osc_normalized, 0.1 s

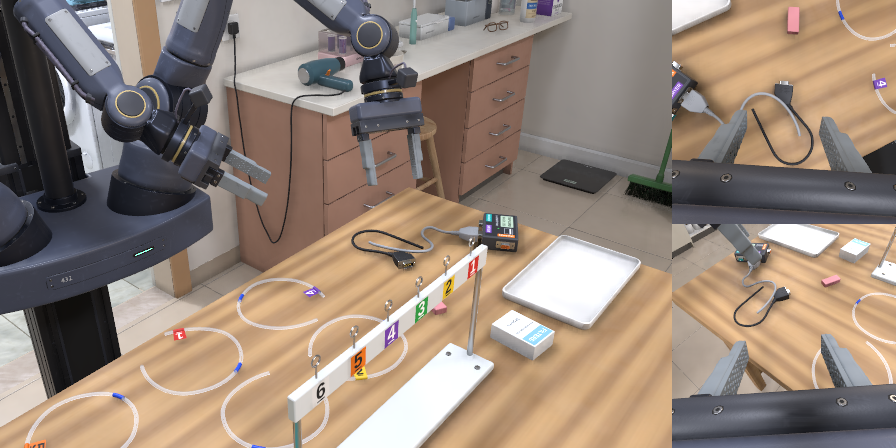R 380 183 150, 54 65 -53, 77 -64 0, 70. L 475 384 141, 41 -16 -90, -36 -93 0, 70. Camera 1187 -345 605, -67 57 -48, 65 76 0

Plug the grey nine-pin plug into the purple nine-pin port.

[0.000, 0.000, 0.000, 0.000, 0.000, 0.000, -0.28, -0.012, 0.005, 0.032, 0.003, -0.003, 0.001, -0.27]
